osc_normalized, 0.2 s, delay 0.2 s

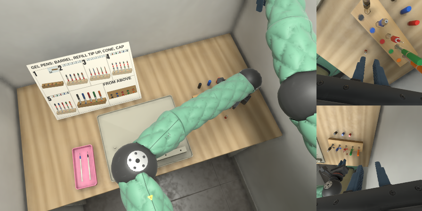R 993 -385 412, -30 -8 -95, 28 -96 -1, 30. L 766 -219 133, 0 0 -100, 47 -88 0, 20. Base. Camera 534 220 1068, 34 -14 -93, -38 -92 0

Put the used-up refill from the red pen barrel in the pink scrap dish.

[0.000, 0.000, 0.000, 0.000, 0.000, 0.000, 0.46, 0.145, -0.032, 0.082, 0.000, 0.001, -0.337, 0.64, 0.000, 0.000, 0.000]
